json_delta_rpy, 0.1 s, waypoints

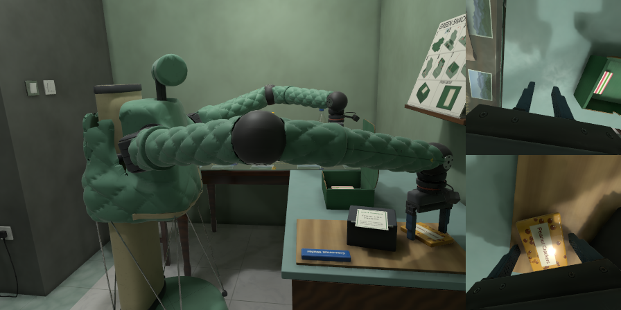R 940 -307 23, 0 0 -100, -89 -45 0, 97. L 755 257 137, 0 -1 -100, 0 -100 1, 34. Base. Camera 601 -1214 463, -21 95 -23, 98 20 -6

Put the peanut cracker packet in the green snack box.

{"right": {"position": {"x": -0.2, "y": -0.5, "z": 0.9}, "grip": 0.84}, "left": {"position": {"x": -0.1, "y": 0.1, "z": -0.1}, "rotation": {"roll": 0.0, "pitch": -0.2, "yaw": 0.1}}, "base": {"forward": 0.4, "left": -0.1, "turn_left": 0.0}}
